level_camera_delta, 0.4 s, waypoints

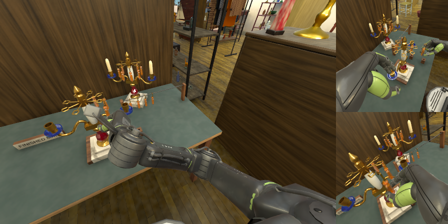R -226 330 305, -83 50 25, 29 0 96, 3, tips 15 35 123, 16 61 125, 7 45 63, -10 42 56, -22 41 51. L -471 200 226, 48 87 -13, -26 0 -97, 36, tips 15 -21 124, 24 -72 125, 6 -73 125, -10 -40 66, -21 -39 60. Base. Head -15 42. Camera 572, 0 67 74, 100 0 0

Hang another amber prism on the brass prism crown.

R489503509500499501497t501509497i501491497m500500500r500500500l500500500 L501500500500500500501t500500500i500500500r500500500l500500500 B500500500
